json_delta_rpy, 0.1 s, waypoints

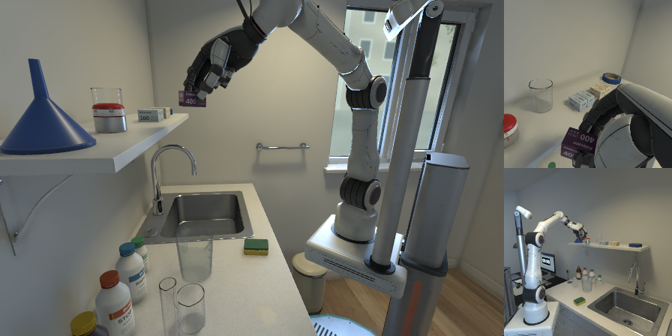R 395 487 1499, 28 40 -87, 93 -34 15, 34, tips 22 39 176, 34 94 178, 9 94 178, -14 61 80, -31 59 72. Camera -104 918 1489, 57 -77 -28, -80 -60 2

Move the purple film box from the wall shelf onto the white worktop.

{"arm": {"position": {"x": -34.8, "y": -18.1, "z": -67.5}, "rotation": {"roll": -0.7, "pitch": 0.6, "yaw": 2.1}, "grip": 0.15, "thumb": {"thumb_x": 0.8, "thumb_y": 9.0, "thumb_z": -2.0}, "index": {"index_x": 0.0, "index_y": -3.7, "index_z": -0.8}, "middle": {"middle_x": -0.4, "middle_y": -3.7, "middle_z": -1.4}, "ring": {"ring_x": -0.4, "ring_y": -0.3, "ring_z": 0.1}, "little": {"little_x": 0.8, "little_y": -0.4, "little_z": 0.5}}}
